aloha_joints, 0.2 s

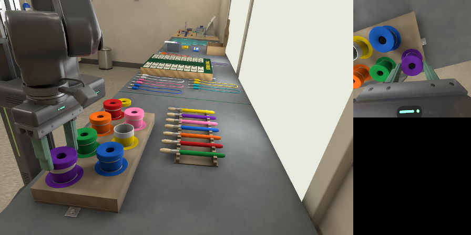R joints 40 44 94 0 42 -40, 379 -353 97, 0 -1 -100, 0 -100 1, 58. Torso joints 458. Camera 693 -635 382, -23 86 -46, 95 30 7
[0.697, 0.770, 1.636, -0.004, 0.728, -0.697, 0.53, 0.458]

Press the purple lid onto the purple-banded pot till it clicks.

[0.698, 0.789, 1.639, 0.004, 0.709, -0.704, 0.39, 0.457]
